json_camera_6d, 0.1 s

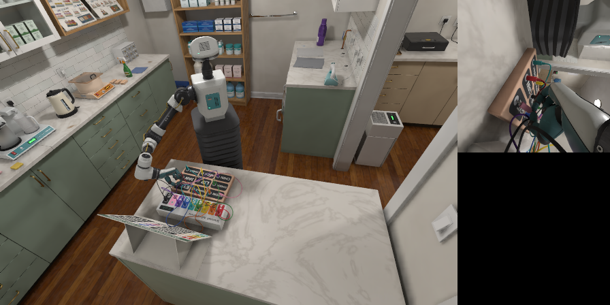R -273 178 1254, 73 68 8, 52 -62 59, 0, tips 17 38 107, 19 53 109, 7 45 63, -11 43 56, -22 42 51. Base. Camera 1898, -9 -73 -68
{"arm": {"position": [-0.273, 0.178, 1.254], "rotation": [-0.451, 0.392, 0.801, 0.517, -0.617, 0.593], "gripper": 0.000, "thumb": [0.017, 0.038, 0.107], "index": [0.019, 0.053, 0.109], "middle": [0.007, 0.045, 0.063], "ring": [-0.011, 0.043, 0.056], "little": [-0.022, 0.042, 0.051]}, "base": [0.000, 0.000, 0.000]}

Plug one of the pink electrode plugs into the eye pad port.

{"arm": {"position": [-0.273, 0.179, 1.255], "rotation": [-0.452, 0.392, 0.801, 0.517, -0.617, 0.593], "gripper": 0.000, "thumb": [0.018, 0.045, 0.103], "index": [0.020, 0.046, 0.105], "middle": [0.007, 0.045, 0.063], "ring": [-0.010, 0.043, 0.056], "little": [-0.021, 0.042, 0.051]}, "base": [0.000, 0.000, 0.000]}
